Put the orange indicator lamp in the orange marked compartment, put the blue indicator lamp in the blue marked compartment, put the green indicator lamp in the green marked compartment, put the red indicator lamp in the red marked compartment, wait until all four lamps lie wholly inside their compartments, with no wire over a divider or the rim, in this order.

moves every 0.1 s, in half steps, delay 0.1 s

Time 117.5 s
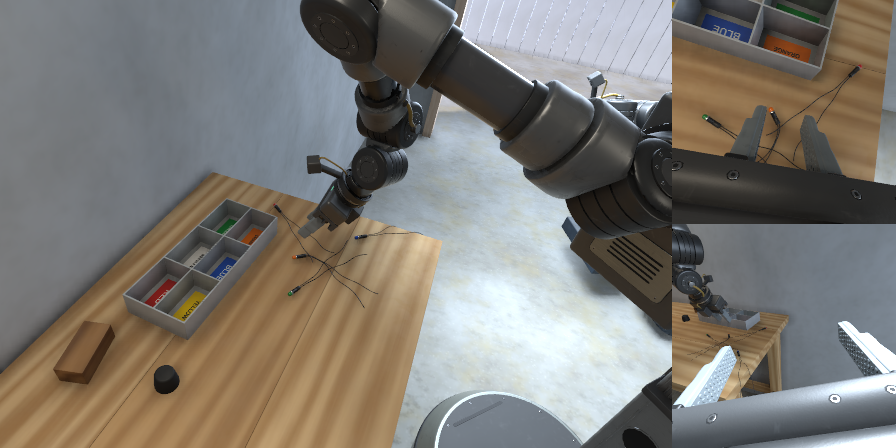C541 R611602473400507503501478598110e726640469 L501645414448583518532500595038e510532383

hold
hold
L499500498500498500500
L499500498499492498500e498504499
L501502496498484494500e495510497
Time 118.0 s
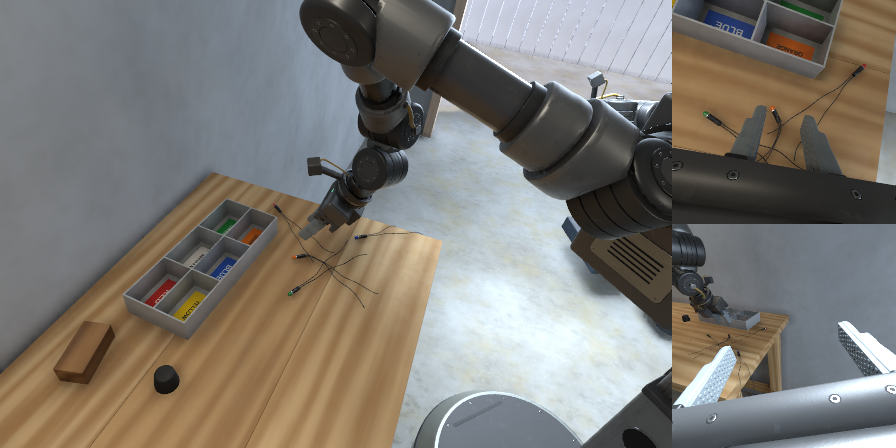C541 R611602473400507503501478598110e726640469 L501645414448584517531500595038e510533385

L501504498500478492500
L499504496500474492500
L499504498500474492500
L501502498498480492500
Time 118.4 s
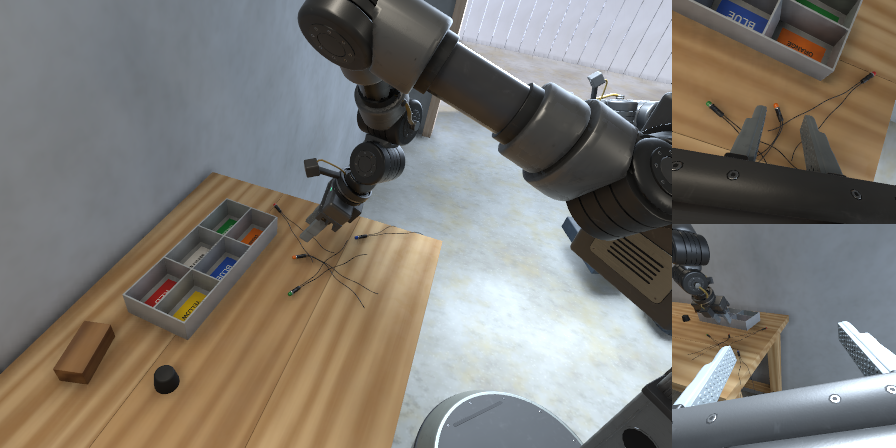C541 R611602473400507503501478598110e726640469 L501646414450586509518499598038e510534385

L500502500499488496500
L499500498499494498500
hold
hold
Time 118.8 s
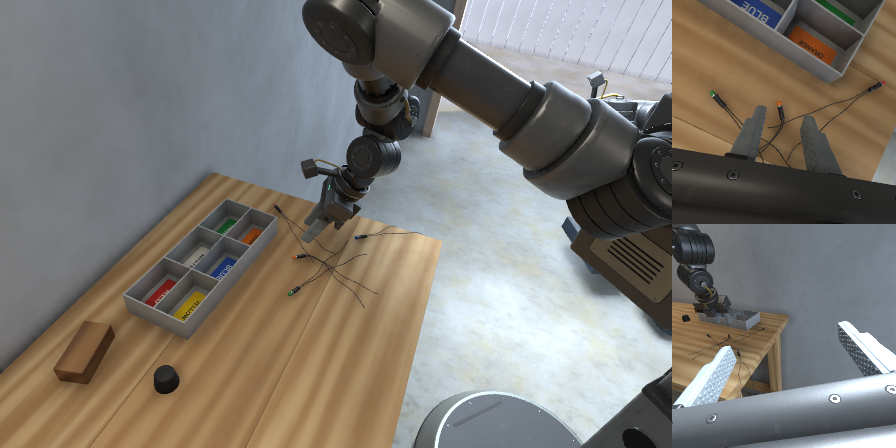C541 R611602473400507503501478598110e726640469 L501647413452588504507500600038e511534387

hold
L498510501500500500486
L492524502
L486546502
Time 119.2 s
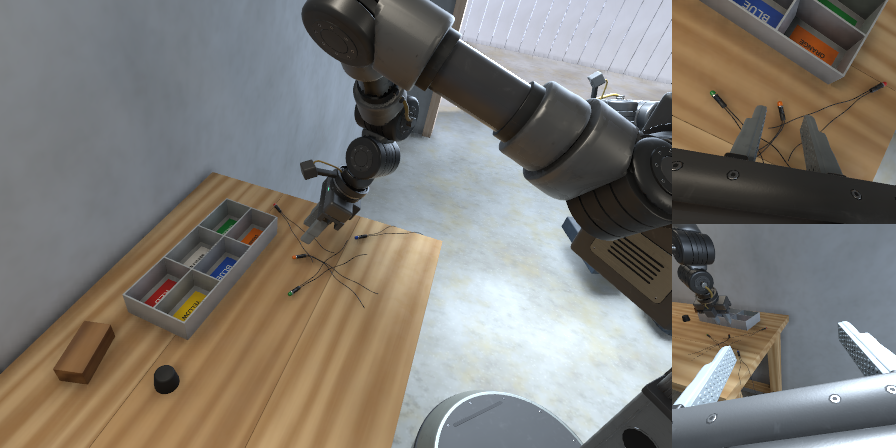C541 R611602473400507503501478598110e726640469 L500648413452588504507500600038e510534387

L482560503
L482566501
L484558503500498500500e499536525
L490542501e511518536
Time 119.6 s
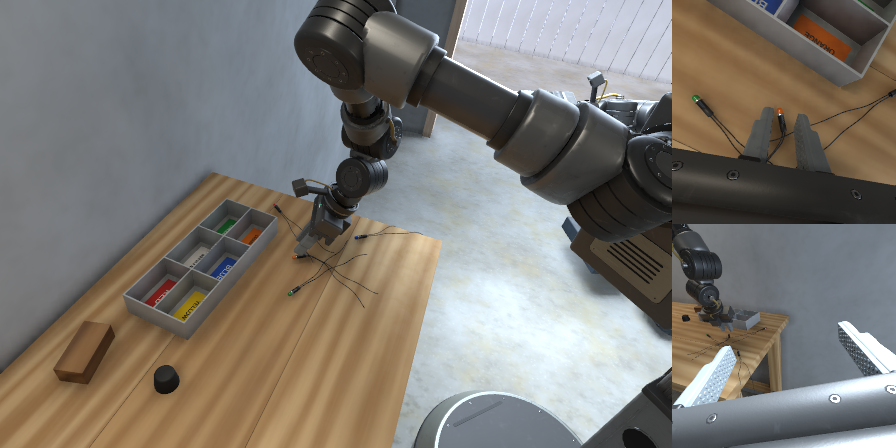C541 R611602473400507503501478598110e726640469 L497659414452588503507500600024e508543389

L494522502500500500500e518498538
Le513492523
hold
hold
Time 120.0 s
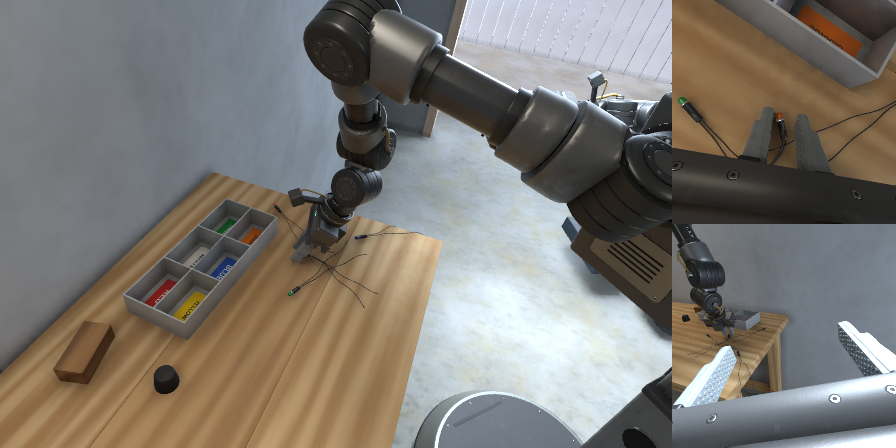C541 R611602473400507503501478598110e726640469 L496663414452588503507500600024e511544396

L499500498500500500483
hold
hold
hold
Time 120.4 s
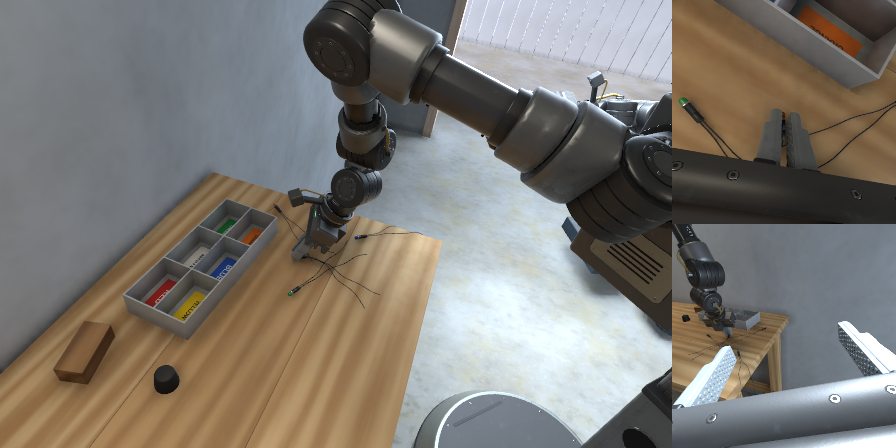C541 R611602473400507503501478598110e726640469 L496663414452588503507500600007e511544396

R500500500 L500504500500500500497
hold
L498506499500500500506
hold
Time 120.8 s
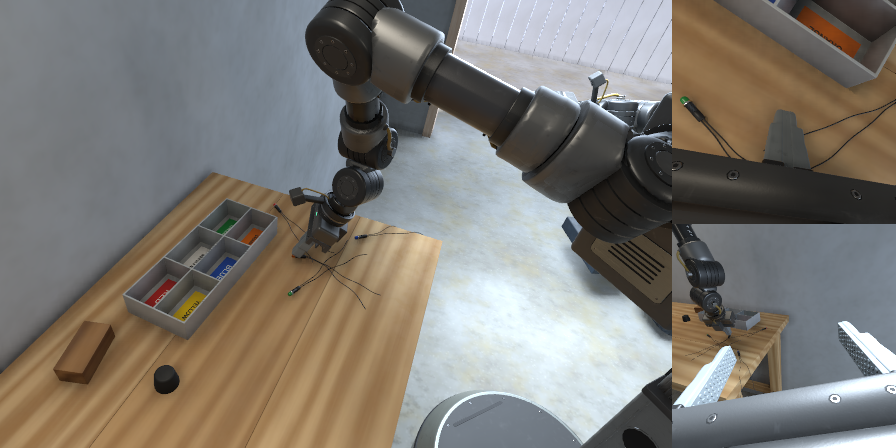C541 R611602473400507503501478598110e726640469 L496663414452588503507500600000e511544396

hold
hold
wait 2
L498502501
hold
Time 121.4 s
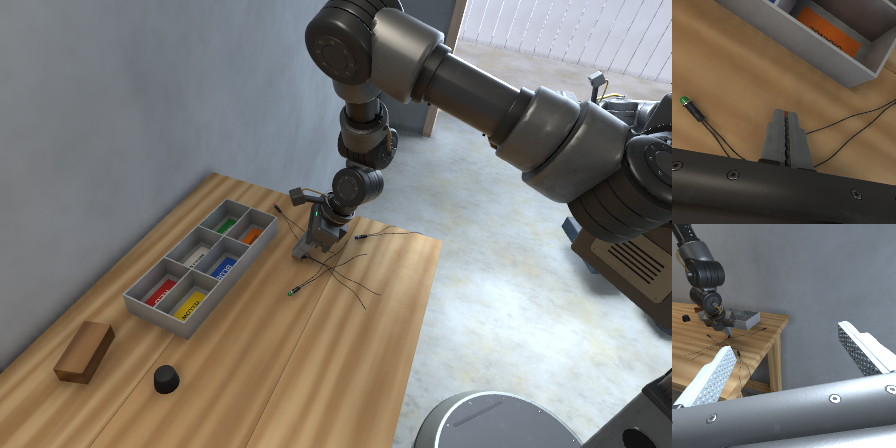C541 R611602473400507503501478598110e726640469 L496663414452588503507500600002e511544396

hold
hold
L500500500
hold
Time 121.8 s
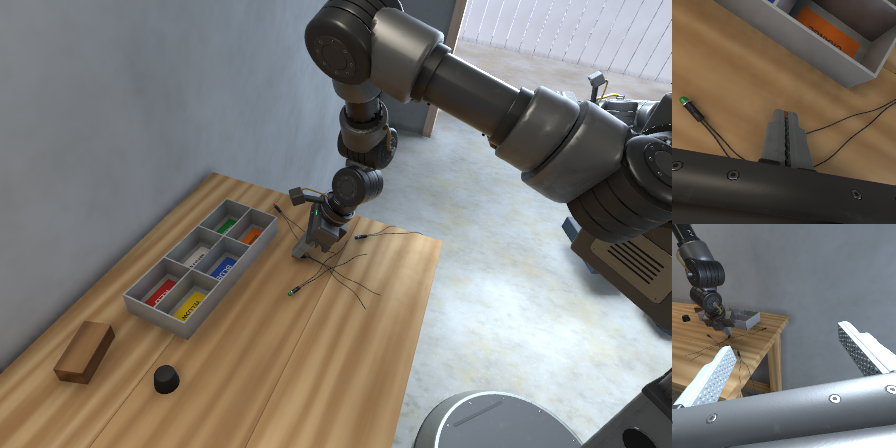C541 R611602473400507503501478598110e726640469 L496663414452588503507500600002e511544396

hold
hold
hold
L500500500500500500522
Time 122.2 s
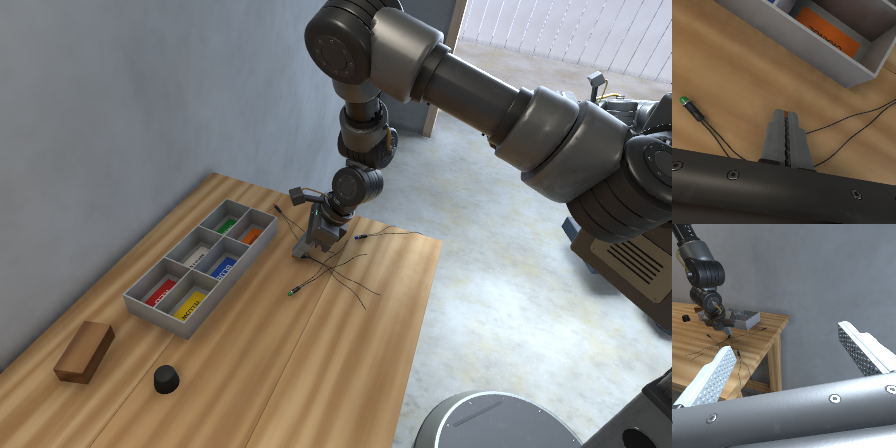C541 R611602473400507503501478598110e726640469 L496663414452588503507500600002e511544396

hold
hold
hold
hold
